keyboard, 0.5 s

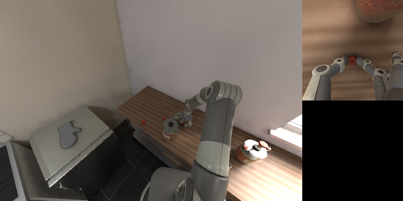R 314 853 555, 0 100 0, -74 0 67, 20, tips 0 -24 176, 30 114 166, 0 20 178, -30 113 166. Base. Camera 882, 0 69 72, 100 0 0

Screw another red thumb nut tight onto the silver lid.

> a8 r89 s13 q8 x15 index 0 -10 6 ring 0 -12 7
